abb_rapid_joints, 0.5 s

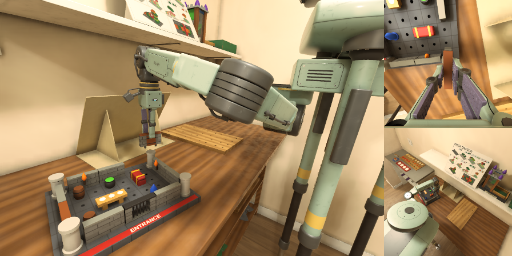R joints -80 104 76 108 72 99 -91, 641 182 153, 0 0 -100, 87 -50 0, 16. Torso joints 618. Base. Camera 254 662 355, 41 -87 -28, -90 -44 6
MoveAbsJ [-79.8,103.8,75.6,107.6,72.0,99.2,-91.2], vmax, fine, tool0;
g_MoveTo 16.1;
Set_torso [618.5];
Set_base [0.0,0.0,0.0];

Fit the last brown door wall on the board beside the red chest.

MoveAbsJ [-80.2,103.1,78.7,99.8,75.1,98.5,-89.4], vmax, fine, tool0;
g_MoveTo 0.0;
Set_base [0.0,-0.2,0.0];
